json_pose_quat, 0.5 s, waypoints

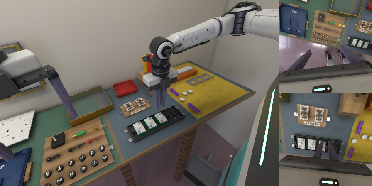R 416 -223 68, 2 -1 -100, -37 -93 0, 20. L 478 156 243, 0 0 -100, 0 -100 0, 128. Base. Camera 179 126 474, 56 -55 -62, -74 -66 -9
{"right": {"position": [0.416, -0.223, 0.068], "rotation": [0.004, 0.982, -0.190, 0.011], "gripper": 0.020}, "left": {"position": [0.478, 0.156, 0.243], "rotation": [0.000, 1.000, 0.001, 0.000], "gripper": 0.128}, "base": [0.000, 0.000, 0.000]}

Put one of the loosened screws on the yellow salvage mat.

{"right": {"position": [0.409, -0.214, 0.062], "rotation": [-0.002, 0.982, -0.191, 0.000]}}
